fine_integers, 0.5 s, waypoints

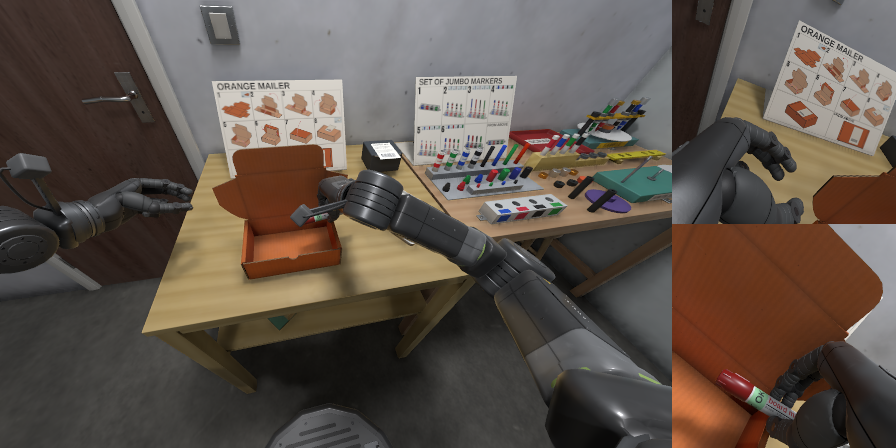R 543 -94 904, 28 2 -96, 95 14 28, 12, tips 15 34 125, 23 60 125, 7 61 125, -10 42 56, -22 42 51. L 578 207 957, 24 -85 -47, -96 -28 0, 25, tips 14 -27 124, 24 -67 126, 6 -67 125, -10 -41 66, -21 -39 60. Base. Head -12 36. Camera 159 -18 1268, 68 -17 -71, -21 -98 3
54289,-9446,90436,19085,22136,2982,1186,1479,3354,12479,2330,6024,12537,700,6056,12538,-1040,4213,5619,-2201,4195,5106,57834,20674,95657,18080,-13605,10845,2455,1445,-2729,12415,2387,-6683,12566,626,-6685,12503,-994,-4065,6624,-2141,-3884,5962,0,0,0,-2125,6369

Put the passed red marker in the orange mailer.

55375,-291,85340,20064,20189,3813,44,1678,5061,11925,2192,5148,12253,624,5187,12163,-1061,4232,5609,-2127,4100,5174,57757,20742,95714,18081,-13613,10850,2416,1448,-2662,12413,2384,-6660,12563,621,-6625,12517,-997,-4053,6550,-2078,-3895,5909,-38,43,1,-2113,6372
